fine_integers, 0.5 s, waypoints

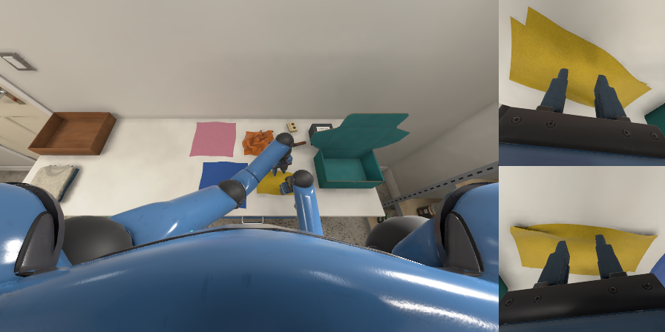R 359 -184 63, 15 4 -99, -28 96 0, 40. L 461 -154 63, -15 -4 -99, 28 -96 -1, 40. Base. Head 0 63. Camera 94 0 848, 46 0 -89, 0 -100 0
35925,-18357,6255,-4161,29569,325,3979,46140,-15379,6276,30839,4405,-2472,4022,0,0,0,-1,10979

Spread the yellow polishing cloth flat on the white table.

37218,-16756,2550,390,29511,-19,3979,46100,-16888,2577,31320,-312,-3004,4022,-2,-8,-2,3,10980
